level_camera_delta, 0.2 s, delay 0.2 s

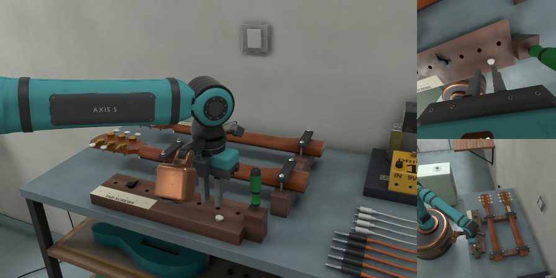R -13 468 699, -1 100 1, 85 1 -52, 23. Base. Camera 555, -2 42 91, 100 4 0

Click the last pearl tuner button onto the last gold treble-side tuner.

R512519494500513500500 B500500500
